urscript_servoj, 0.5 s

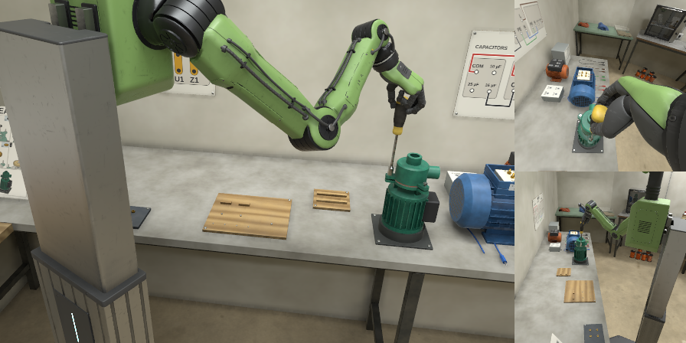R joints 35 28 95 -102 77, 606 -398 385, 36 16 -92, 20 -98 -9, 26, tips 15 26 124, 24 66 125, 5 67 124, -10 42 57. Torso joints 924. Base. Camera -530 -760 767, 72 52 -46, 60 -80 2
servoj([0.6101, 0.4831, 1.6604, -1.7839, 1.3382])
rq_move(186)
set_thumb([0.015, 0.026, 0.124])
set_index([0.024, 0.066, 0.125])
set_middle([0.005, 0.067, 0.124])
set_ring([-0.010, 0.042, 0.057])
set_torso([0.924])
set_base([0.000, 0.000, 0.0000])

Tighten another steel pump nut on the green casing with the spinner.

servoj([0.4505, 0.5191, 1.8059, -1.6128, 1.6558])
rq_move(225)
set_thumb([0.017, 0.045, 0.118])
set_index([0.023, 0.058, 0.122])
set_middle([0.005, 0.058, 0.122])
set_ring([-0.010, 0.041, 0.057])
set_base([0.000, 0.000, 0.0004])
